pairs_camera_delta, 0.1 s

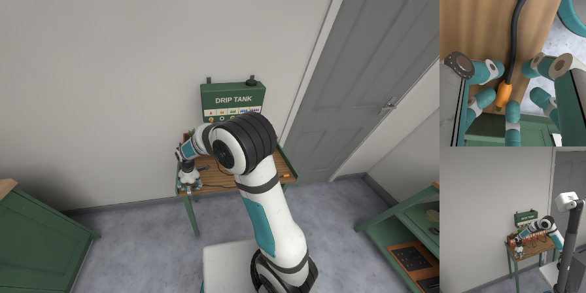R -157 220 800, -3 76 64, -53 53 -66, 41, tips 0 -29 147, 27 -9 146, 16 23 146, -17 23 146, -27 -9 146. Base. Camera 732, 0 -73 -68

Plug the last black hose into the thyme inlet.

position x=+0 y=+5 z=+5 grip=-3 thumb thumb_x=+0 thumb_y=+3 thumb_z=+0 index index_x=-2 index_y=+0 index_z=+0 middle middle_x=-1 middle_y=-1 middle_z=+0 ring ring_x=+2 ring_y=-3 ring_z=+0 little little_x=+2 little_y=+2 little_z=+0 | base forward=+0 left=+0 turn_left=+0.0
